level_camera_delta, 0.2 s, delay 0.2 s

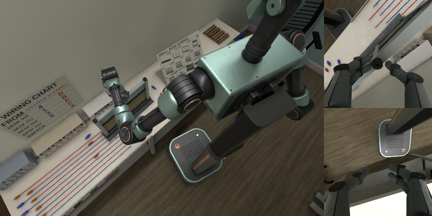R 485 1137 609, -1 100 -6, -89 -4 -46, 45, tips 0 -31 145, 12 30 146, -12 30 146. L -253 978 543, 2 100 -1, -100 2 4, 31, tips 0 25 146, 12 -24 146, -12 -23 146. Base. Camera 1271, 0 90 44, 100 0 0

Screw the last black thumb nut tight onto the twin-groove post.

R500500500500500500501t500500500i500500500m500500500 L501500499500400500501t500499500i500500500m500500500 B500500500
